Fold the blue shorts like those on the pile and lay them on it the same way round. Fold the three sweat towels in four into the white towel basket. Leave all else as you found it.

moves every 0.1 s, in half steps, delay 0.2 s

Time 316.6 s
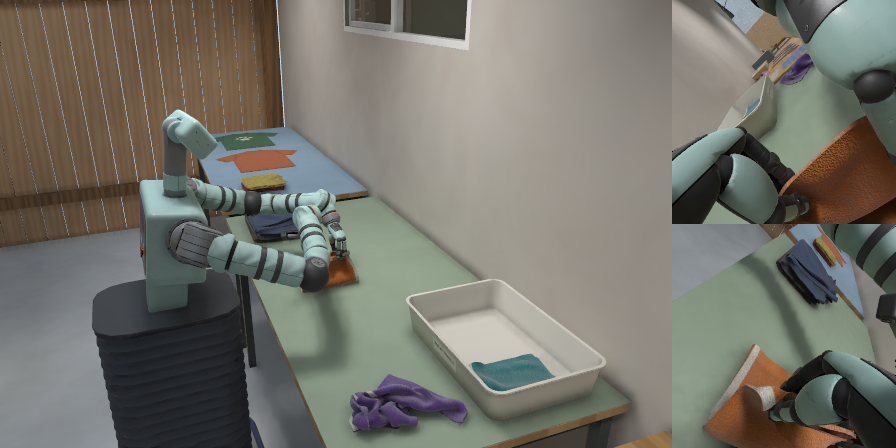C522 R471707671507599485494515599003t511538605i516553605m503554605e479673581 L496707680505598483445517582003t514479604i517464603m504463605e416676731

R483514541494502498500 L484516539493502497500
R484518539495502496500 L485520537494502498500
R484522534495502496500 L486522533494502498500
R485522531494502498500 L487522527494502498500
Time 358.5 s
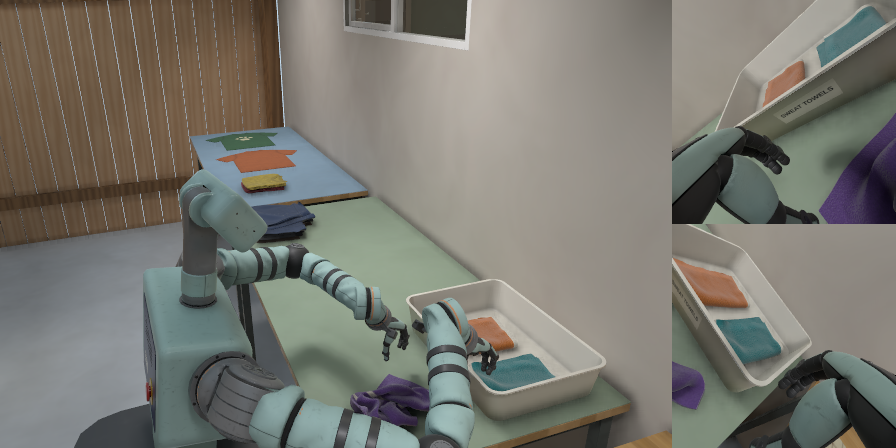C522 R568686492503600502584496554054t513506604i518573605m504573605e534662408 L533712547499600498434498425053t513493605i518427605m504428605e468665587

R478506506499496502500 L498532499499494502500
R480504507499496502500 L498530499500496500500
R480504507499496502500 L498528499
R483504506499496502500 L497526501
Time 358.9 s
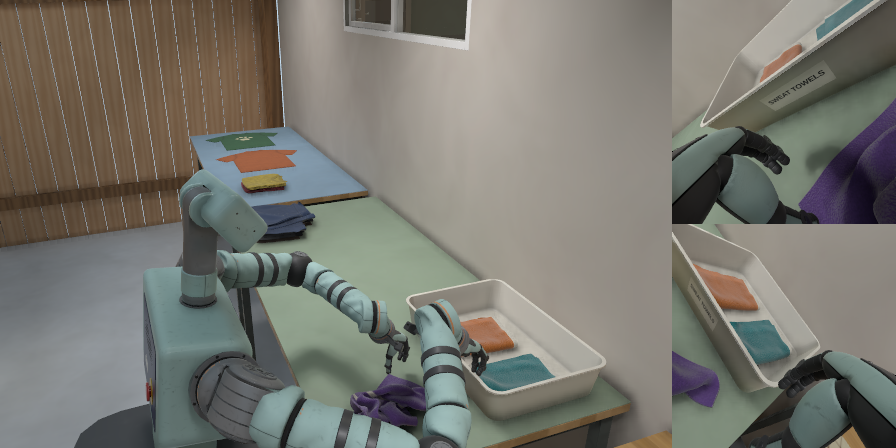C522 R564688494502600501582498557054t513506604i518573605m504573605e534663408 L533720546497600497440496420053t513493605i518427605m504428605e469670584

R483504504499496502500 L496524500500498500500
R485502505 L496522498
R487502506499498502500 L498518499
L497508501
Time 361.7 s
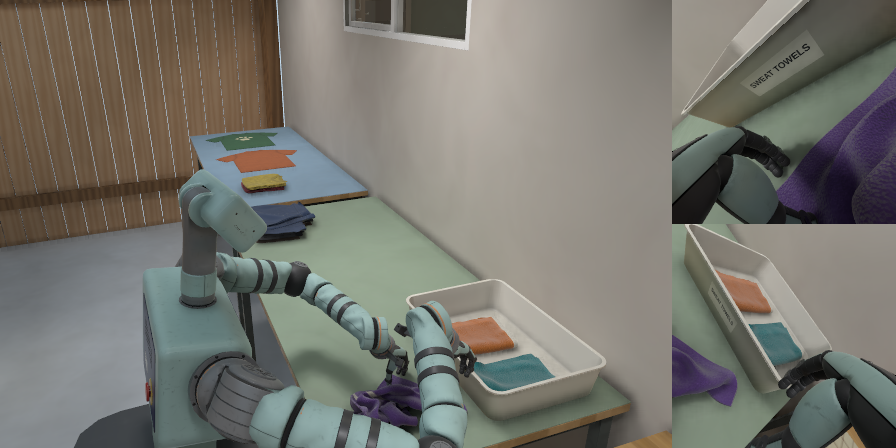C522 R559690496500600500580500560054t513506604i518573605m504573605e534664409 L533730546498600497441496419049t512492605i517429605m503433605e468675582

Li500505500m500504500
Lt500495500i500505500m500504500
Lt500495500i500505500m500504500
Li500505500m500504500
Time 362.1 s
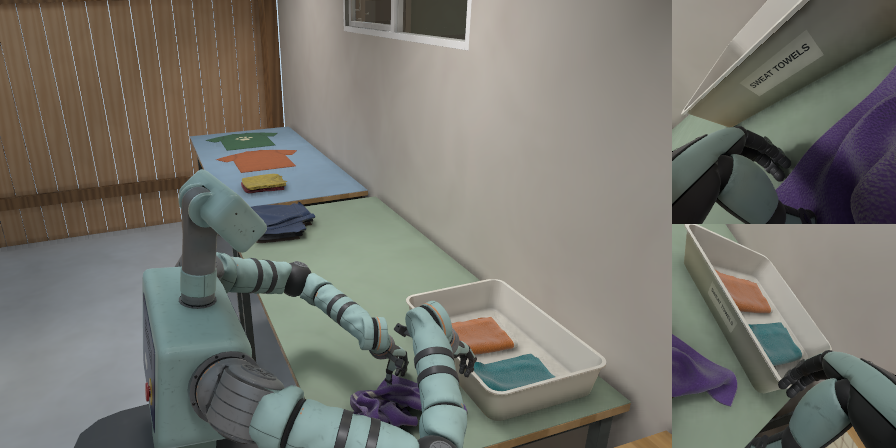C522 R559690496500600500580500560054t513506604i518573605m504573605e534664409 L533730546497600497441496419042t512490605i517432605m504439605e468675582

Lt500495500i500505500m500504500
Lt500495500i500505500m500504500
Lt500495500i500505500m500504500
Lt501494500i500505500m500505500
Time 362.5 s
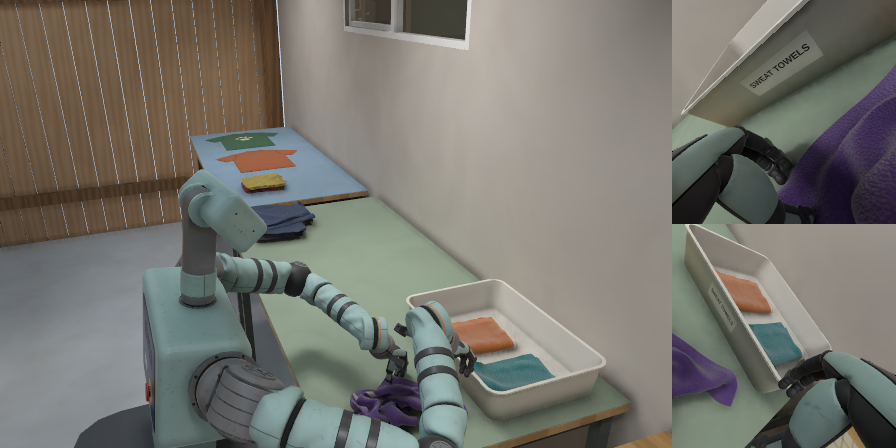C522 R559690496500600500580500560054t513506604i518573605m504573605e534664409 L533730546497600497441496419035t512488605i517436605m504443605e468675582

Li500506500m500505500
L497504501t501494500i500506500m500505500
Lt500493500i500506500m500505500
Li500506500m500505500
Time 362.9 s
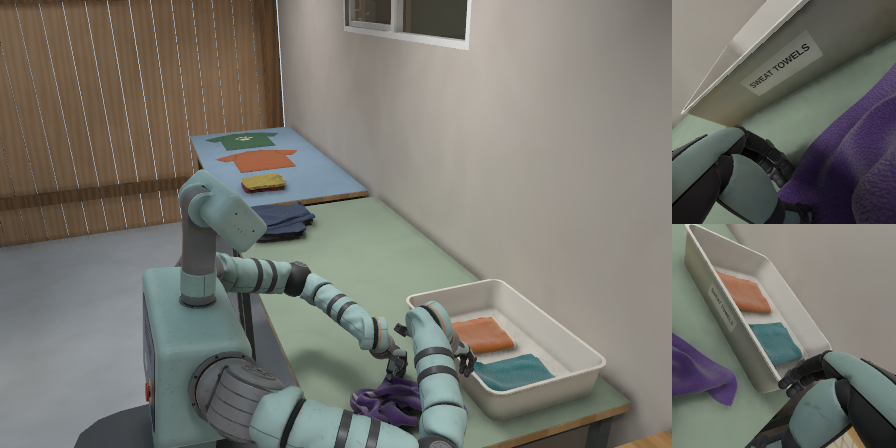C522 R559690496500600500580500560054t513506604i518573605m504573605e534664409 L533730546497600497441496419028t512485605i517440606m504449605e468675582

Lt500492499i500507499m500505500
L497502501t500497499i500507499m500505500
Li500506500m500505500
Lm500505500
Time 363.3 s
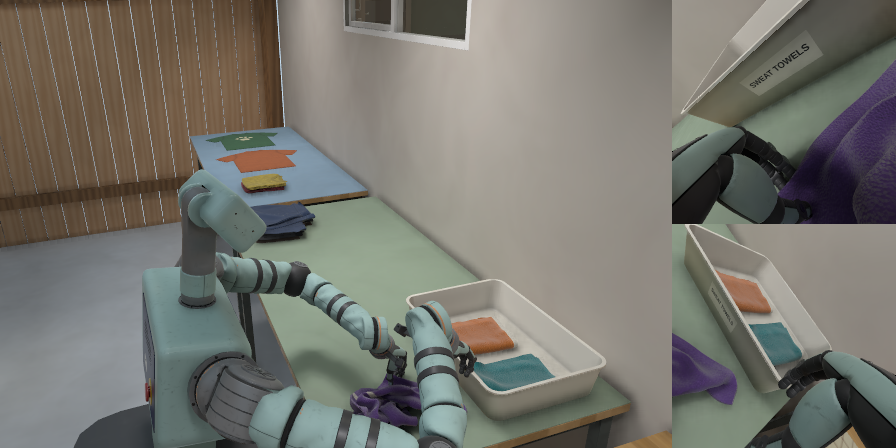C522 R559690496500600500580500560054t513506604i518573605m504573605e534664410 L533730546497600497441496419019t512482605i517447606m504454605e468675582

L497502501i500504500m500505500
Li500506500
Li500506500
Li500506499
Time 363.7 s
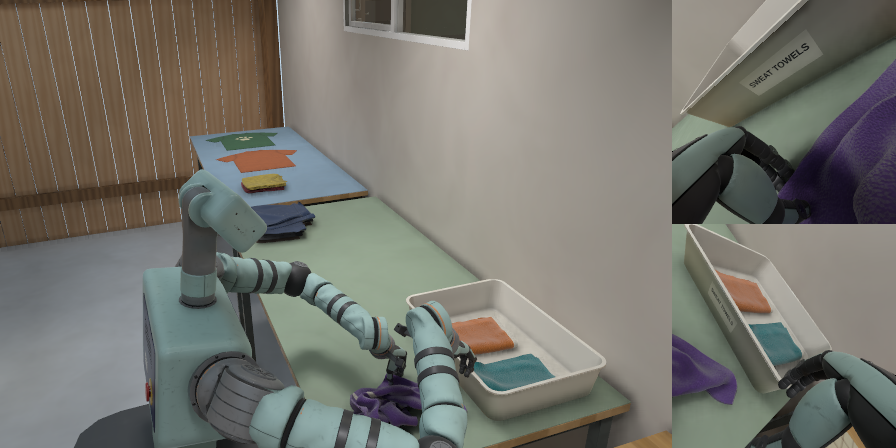C522 R559690496500600500580500560054t513506604i518573605m504573605e534664409 L533730546497600497441495419013t512482604i517452606m504460606e468675582

Lt501496500
L497504501t501485497i499509496m500505497
Lt503473492i499515493m501508495
L497502501t504466487i498519490m501510494
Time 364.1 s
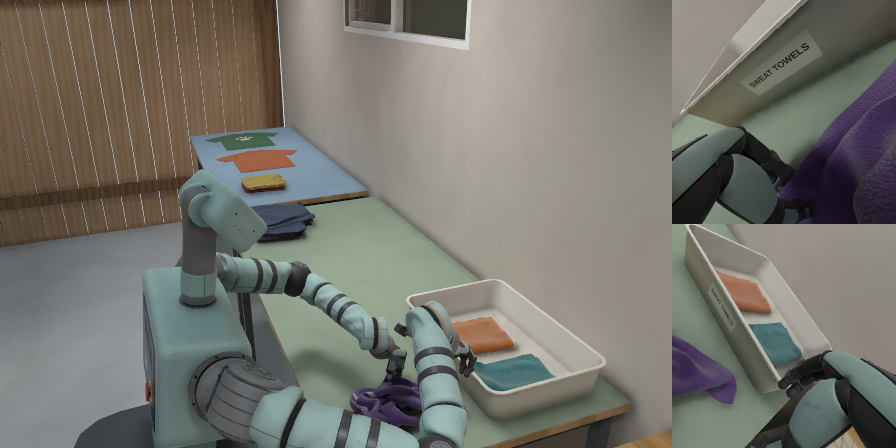C522 R559690496500600500580500560054t513506604i518573605m504573605e534664409 L533730546497600497441496419009t512481604i517458605m504462606e468675582

hold
Li499517490
Lt504469487i498517490
Lm501510494
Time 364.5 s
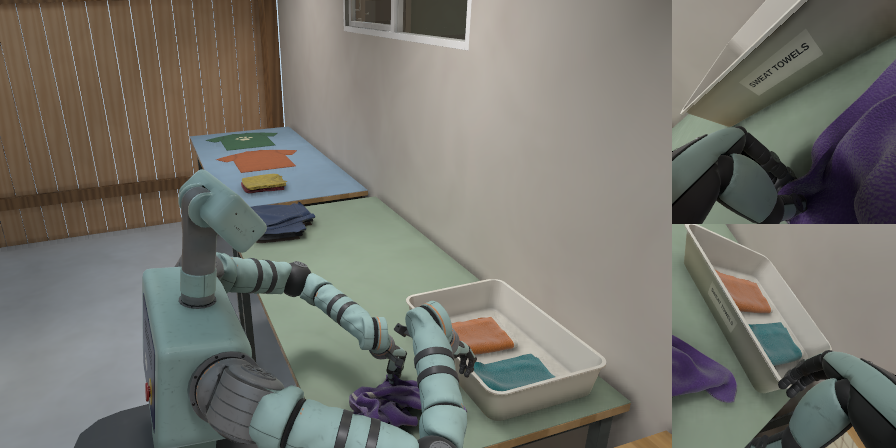C522 R559690496500600500580500560054t513506604i518573605m504573605e534664409 L533730546497600497441496419001t512476604i517462604m504463605e468675582

Li498518490
hold
Lt504469486i497518489
Lt504468486i497518489
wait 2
R496500505 L493496506
R494502510 L488490513501502498500
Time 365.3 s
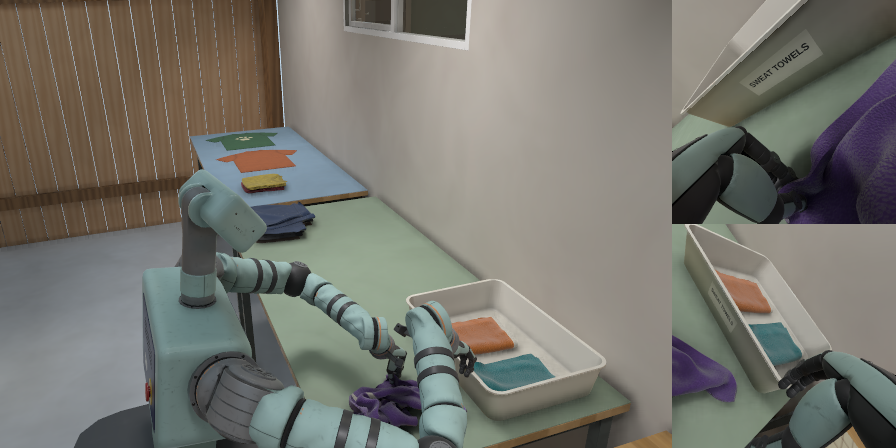C522 R559690496500600500580500560054t513506604i518573605m504573605e534664409 L533730546497600497441496419001t512476604i518462604m503463605e468675582

R494504515 L484484519501504498500
R491504518 L481480520500504500500
R491504518500498500500 L480480522500504500500t504468486
R491506518 L479482524501506498500
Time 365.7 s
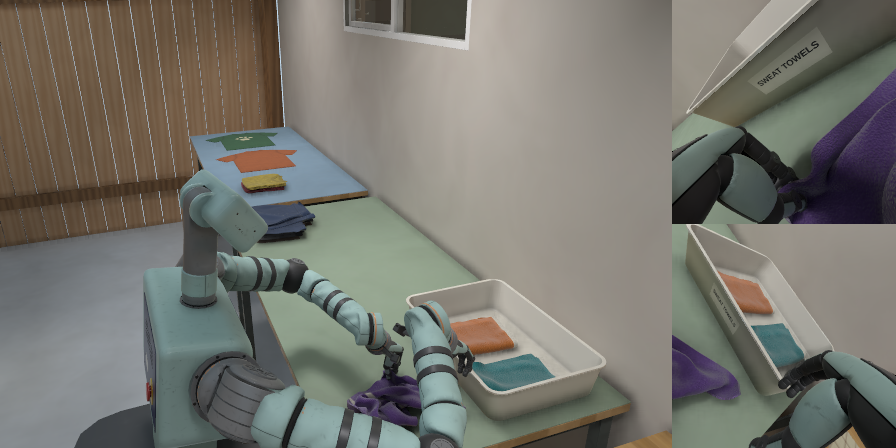C522 R558692498499600500580500560054t513506604i518573605m504573605e534665411 L531728549498600497440496420000t512475604i518462604m503462605e466674585

R490508520 L479486526501506498500
R491508522498500499500 L479492530500506500500
R491508522 L478494532500508500500
R491506522499500502500 L478492532501510498500
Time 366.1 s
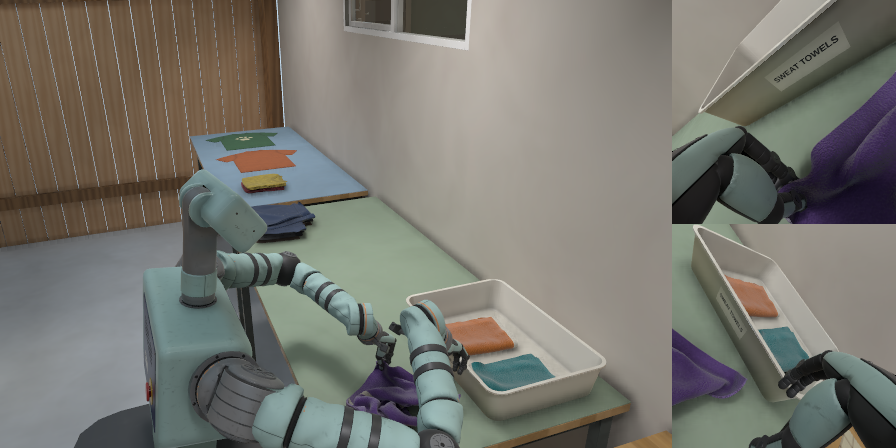C522 R556694503499600500580501561054t513506604i518573605m504573605e534666415 L527725555499600497436497423000t512475604i518462604m503462605e460672590

R489508521 L478494534503508499500
R488508523500498500500 L477494536502508501500
R491508522 L476494533500508500500
R491508522 L477494536501508498500
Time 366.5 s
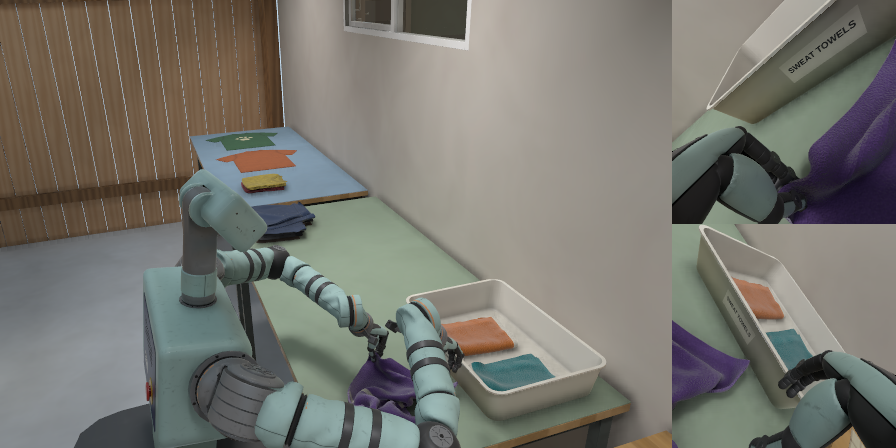C522 R554696508499600499579502561054t513506604i518573605m504573605e534667420 L522724563499600498431498427000t512475604i518462604m503462605e453670597

R489508521500500500500 L479494537503508499500
R490508520 L479496535502508501500
R492508520499500502500 L480496533500508500500
R492506519 L481496531501508498500
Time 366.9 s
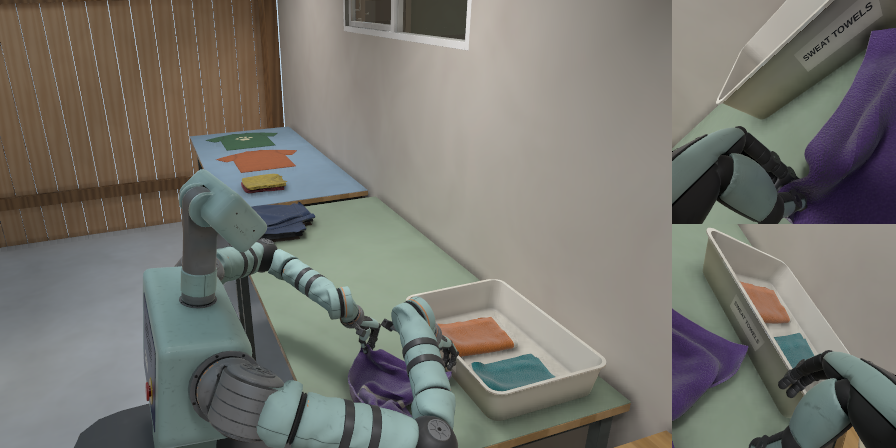C522 R553699513499600498579502561054t513506604i518573605m504573605e534669425 L517724571499600499427499432000t512475604i518462604m503462605e444667602

R491506516500498500500 L484496530501506498500
R493506512 L484496528500506500500
R494504510 L486498524500506500500
R494502510 L488496519501504498500
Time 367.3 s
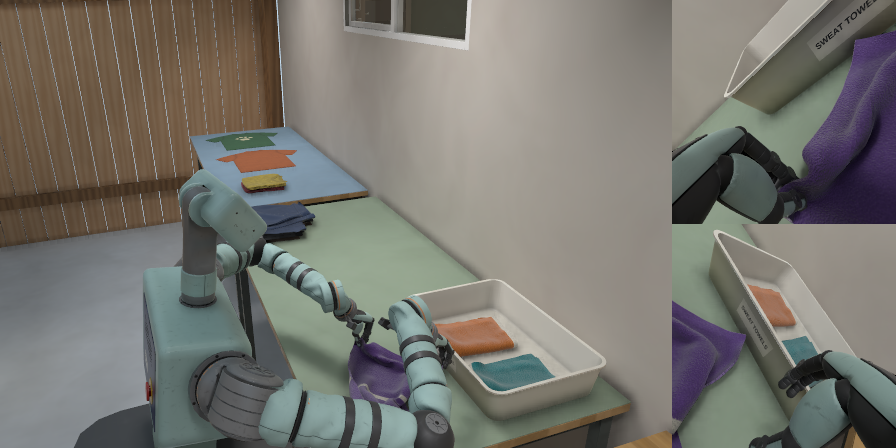C522 R551701517498600498579503562054t513506604i518573605m504573605e534670430 L513724578500600499423500436000t512475604i518462604m503462605e436664606

L492496510
hold
hold
hold
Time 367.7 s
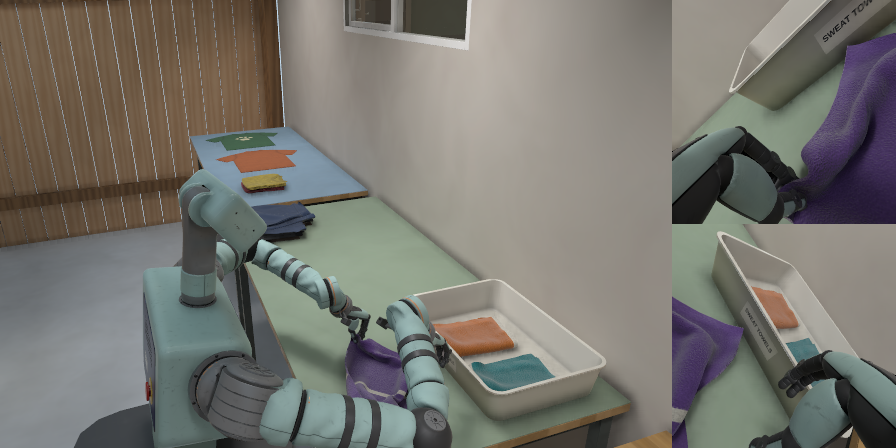C522 R550702519498600498579503562054t513506604i518573605m504573605e533671432 L511724582501600500421500438000t512475604i518462604m503462605e431662607

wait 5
B499504500
B495514500
B491528499
R491494507498500499500 B487541499
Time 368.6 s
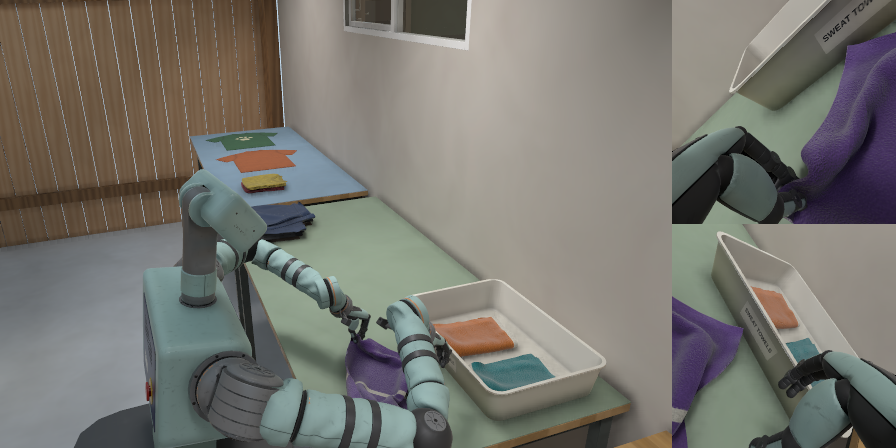C522 R550702520498600498579503562054t513506604i518573605m504573605e533671432 L511724582501600500422500438000t512475604i518462604m503462605e431662608

R489494511 B485549499
B484551499
L500498500 B485548499
B488539499
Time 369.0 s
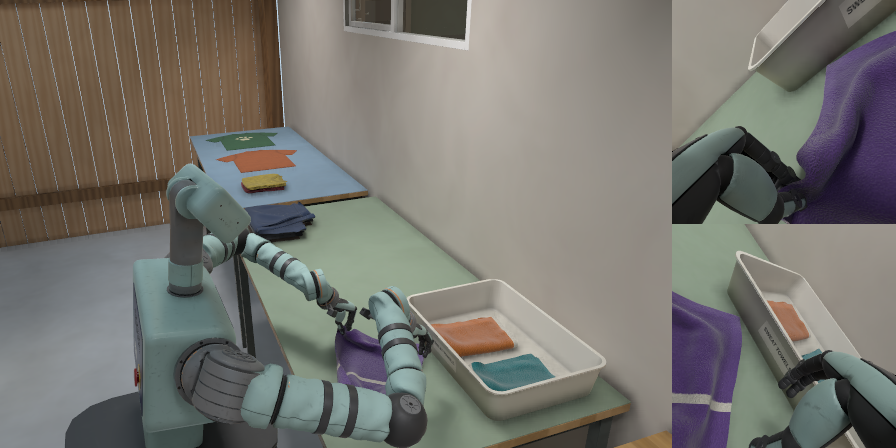C522 R539702533498600498579503562054t513506604i518573605m504573605e522670446 L500724595501600500421500438000t512475604i518462604m503462605e419662621

B491527499
B496513499
B500506500
B501509500
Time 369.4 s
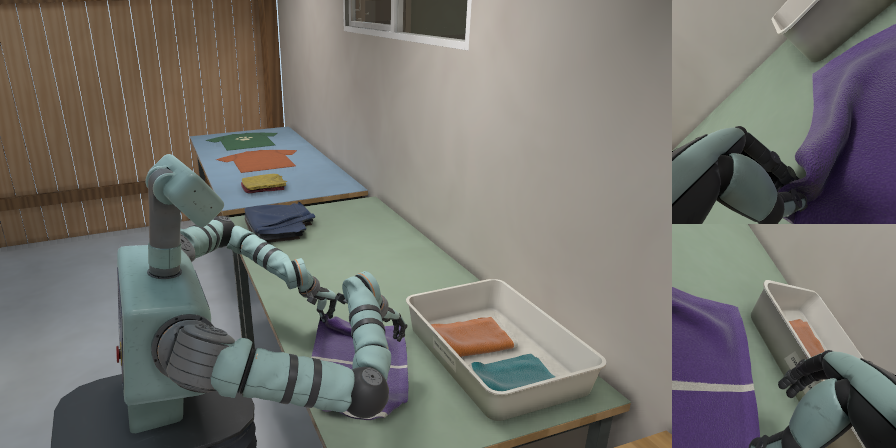C522 R527702547498600497579503561054t513506604i518573605m504573605e510671459 L488724610501600499421500438000t512475604i518462604m503462605e409662635

B502518500
B503527500
B504536500
B505544499
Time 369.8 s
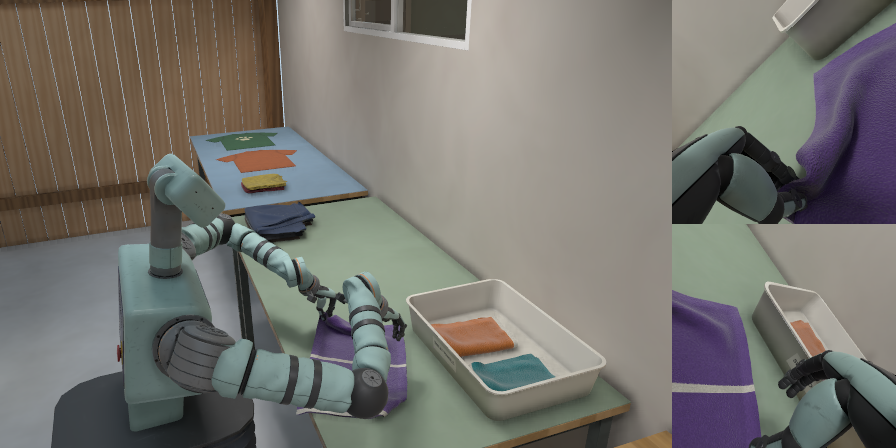C522 R527702549497600498579503561054t513506604i518573605m504573605e508671464 L488723612500600500421500439000t512475604i518462604m503462605e407662640

B506550499
B506554499
B507559499
B507563499
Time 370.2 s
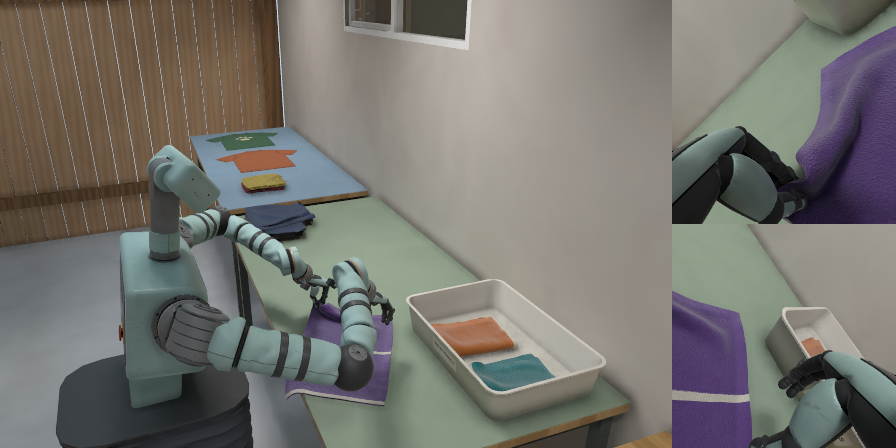C522 R520702569498600498579503561054t513506604i518573605m504573605e503671482 L482724632501600500421500439000t512475604i518462604m503462605e402662658

B507566500
B507567500
B508568499
B508567499
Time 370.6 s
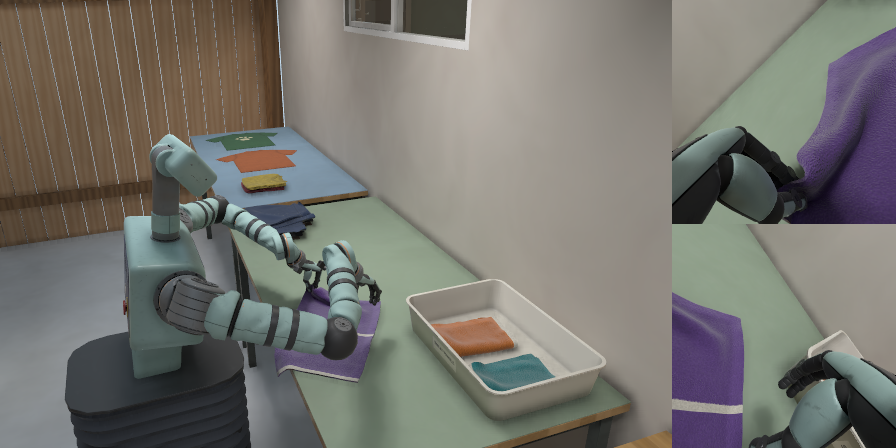C522 R513702595498600498579503561054t513506604i518573605m504573605e495671508 L475724659501600500421500439000t512475604i518462604m503462605e394662685

B507565499
B507561499
B507558500
B506553500
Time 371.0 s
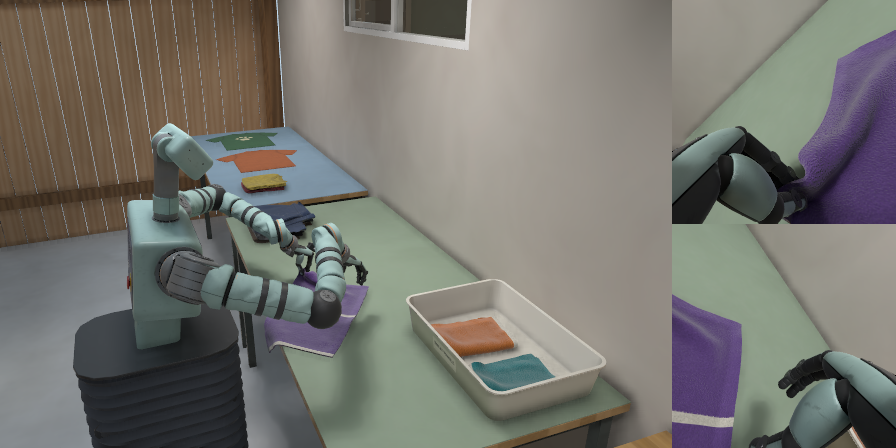C522 R505702625498600497579504561054t513506604i518573605m504573605e487671537 L467724688501600499421500439000t512475604i518462604m503462605e387662714

B505547499
B504540499
B504533500
B503524500
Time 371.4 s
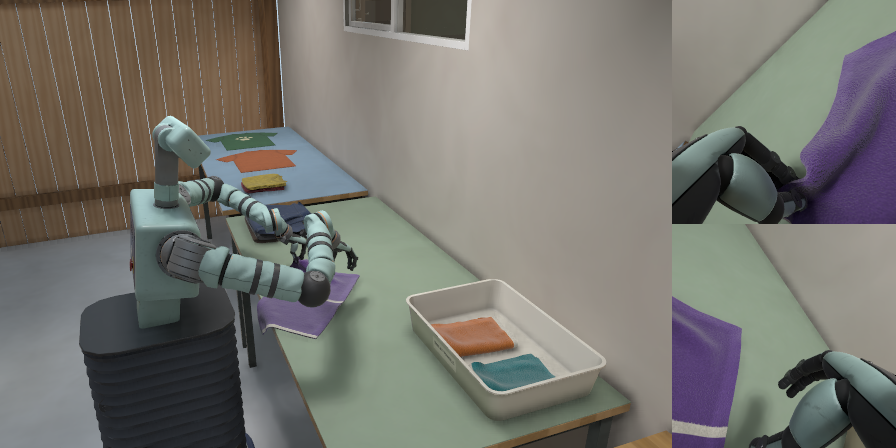C522 R498702648498600497579503561054t513506604i518573605m504573605e480671560 L460724711501600499421500439000t512475604i518462604m503462605e380662737

B502516500
B501508500
hold
hold
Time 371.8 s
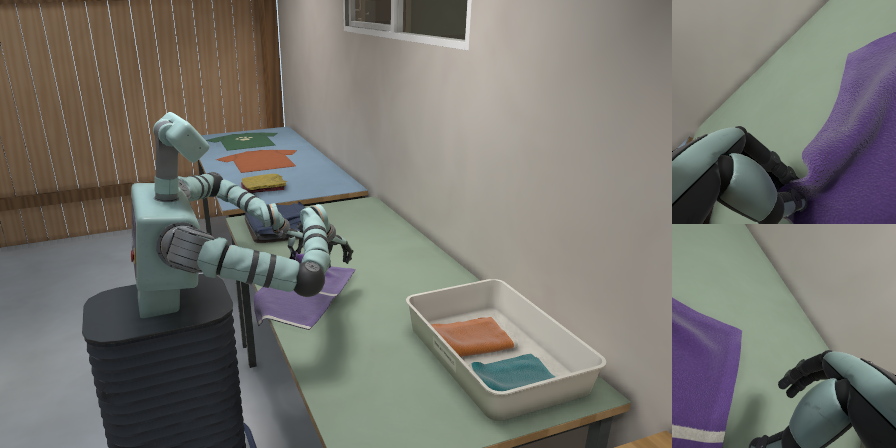C522 R495702659498600497579504561054t513506604i518573605m504573605e477671571 L457724722501600499421500439000t512475604i518462604m503462605e378662748

L499496497
hold
hold
hold
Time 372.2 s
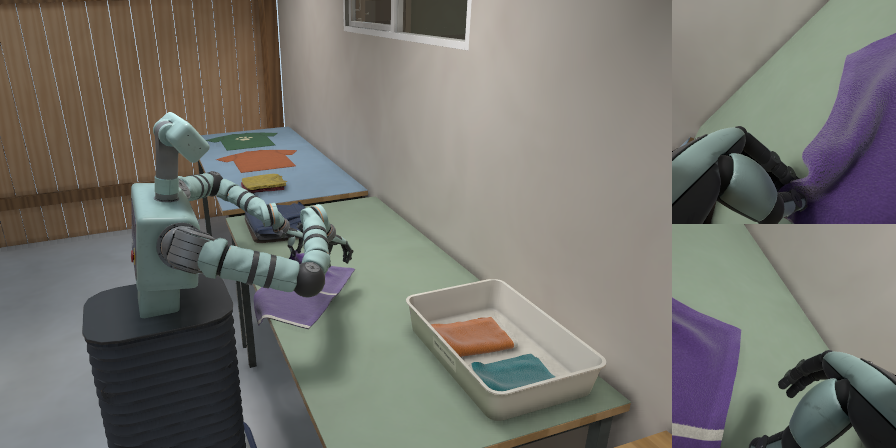C522 R495702658498600498580503561054t513506604i518573605m504573605e477671572 L457724722501600500421500439000t512475604i518462604m503462605e377662749

hold
hold
R503500503 L506496500
R508502512 L514496503
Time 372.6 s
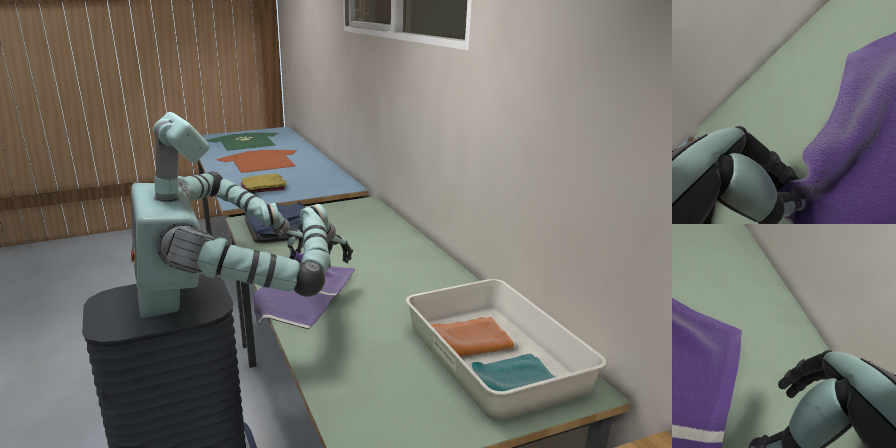C522 R495702659498600497579503561054t513506604i518573605m504573605e477670572 L457724722501600500421500439000t512475604i518462604m503462605e377662749

R511502515 L518496503500502500500
R512504518500498500500 L522496505
R513506520 L524496505
R515506521 L526496504
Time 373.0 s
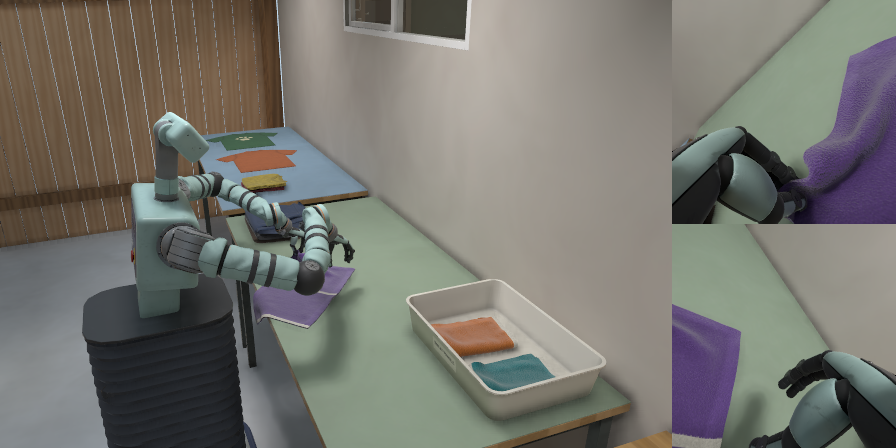C522 R497703661497600497579504561054t513506604i518573605m504573605e477671574 L460724723500600500420500440000t512475604i518462604m503462605e379663748

R517506522 L527496502502502501500
R517506522500498500500 L528496505
R516506524 L530496506501502498500
R517508526503498499500 L531494504501502498500
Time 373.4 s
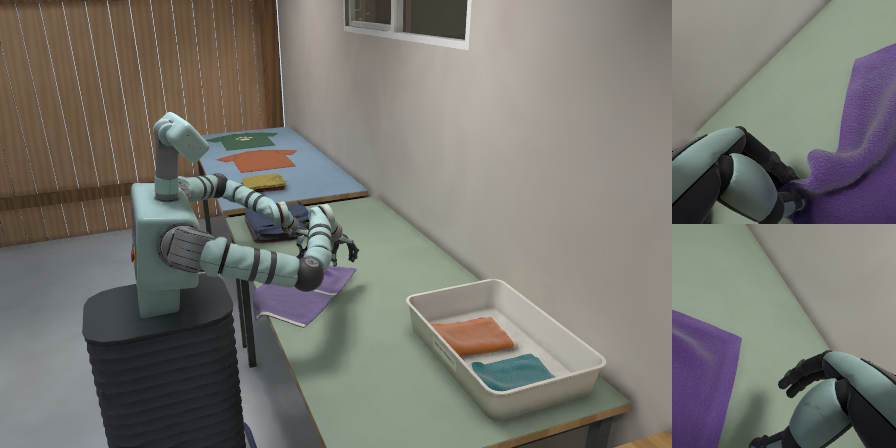C522 R501705667497600497579504561054t513506604i518573605m504573605e476671580 L466724725500600500420500440000t512475604i518462604m503462605e383664747

R517508526 L532494502500504500500
R518506525500498500500 L532496502
R518506525 L532496500501502498500
R518508525 L530496499501504498500
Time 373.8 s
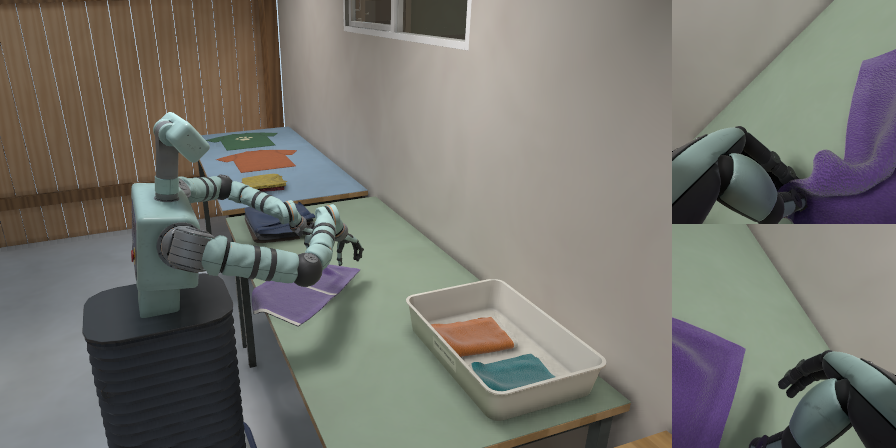C522 R505707673497600497578504562054t513506604i518573605m504573605e474671586 L473724726500600500419500442000t512475604i518462604m503462605e388665745

R517508522 L529496499
R515504521503498499500 L527496498500502500500
R514504519 L525496497
R513504516 L522496498502502501500
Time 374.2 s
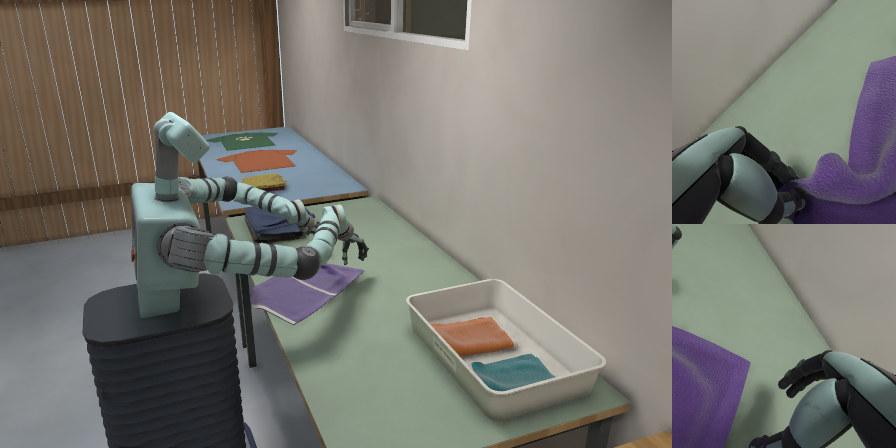C522 R509710679496600497577505563054t513506604i518573605m504573605e472669594 L481724727500600500417500444000t512475604i518462604m503462605e393666743

R511502515 L519496495501504498500
R508502512 L515496495
R503500503 L508496497
hold
